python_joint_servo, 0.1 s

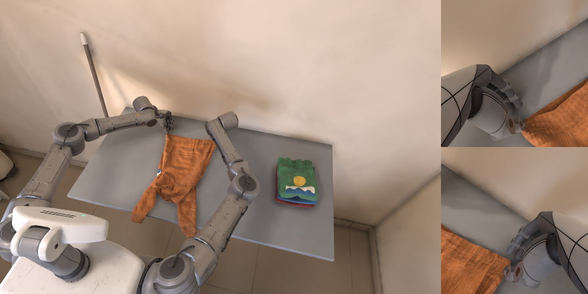R joints 69 34 -57 61 67 -61 35, 839 -162 32, -18 18 -97, 98 14 -16, 19, tips 16 33 134, 25 68 135, 7 68 135, -11 69 131. L joints 83 34 -88 61 85 -46 46, 840 102 32, -18 -19 -97, -98 13 16, 17, tips 16 -34 134, 25 -67 135, 7 -67 135, -11 -68 131. Torso joints 693. Base. Camera -32 -372 1104, 60 13 -79, 23 -97 1
right.servo_j([1.197, 0.590, -0.998, 1.067, 1.172, -1.072, 0.605])
right.gripper.move(0.019)
right.move_thumb(0.016, 0.033, 0.134)
right.move_index(0.025, 0.068, 0.135)
right.move_middle(0.007, 0.068, 0.135)
right.move_ring(-0.011, 0.069, 0.131)
left.servo_j([1.443, 0.586, -1.531, 1.069, 1.489, -0.800, 0.796])
left.gripper.move(0.017)
left.move_thumb(0.016, -0.034, 0.134)
left.move_index(0.025, -0.067, 0.135)
left.move_middle(0.007, -0.067, 0.135)
left.move_ring(-0.011, -0.068, 0.131)
torso.move(0.693)
base.move(0.000, 0.000, 0.000)

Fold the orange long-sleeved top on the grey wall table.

right.servo_j([1.182, 0.602, -0.992, 1.093, 1.142, -1.034, 0.618])
right.gripper.move(0.028)
right.move_thumb(0.015, 0.030, 0.134)
right.move_index(0.025, 0.072, 0.135)
right.move_middle(0.007, 0.072, 0.135)
right.move_ring(-0.011, 0.072, 0.132)
left.servo_j([1.437, 0.602, -1.542, 1.101, 1.430, -0.756, 0.840])
left.gripper.move(0.023)
left.move_thumb(0.015, -0.032, 0.134)
left.move_index(0.025, -0.070, 0.135)
left.move_middle(0.007, -0.070, 0.135)
left.move_ring(-0.011, -0.070, 0.131)
